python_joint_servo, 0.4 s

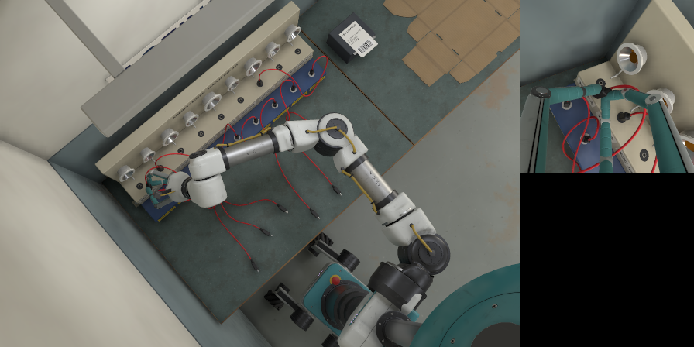R joints 99 19 -81 80 -120 61 -50, 782 120 160, 65 33 -69, 45 -89 0, 5, tips 0 -16 196, -2 3 197, -7 1 200. Torso joints 231. Base. Camera 381 68 1525, 12 -13 -98, -76 -64 0
arm.servo_j([1.724, 0.329, -1.418, 1.399, -2.094, 1.061, -0.876])
arm.gripper.move(0.005)
arm.move_thumb(0.000, -0.016, 0.196)
arm.move_index(-0.002, 0.003, 0.197)
arm.move_middle(-0.007, 0.001, 0.200)
torso.move(0.231)
base.move(0.000, 0.000, 0.000)

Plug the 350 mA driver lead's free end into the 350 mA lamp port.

arm.servo_j([1.644, 0.328, -1.426, 1.397, -2.326, 0.862, -0.780])
arm.gripper.move(0.078)
arm.move_thumb(0.000, 0.022, 0.179)
arm.move_index(-0.048, -0.028, 0.160)
arm.move_middle(0.049, -0.028, 0.158)
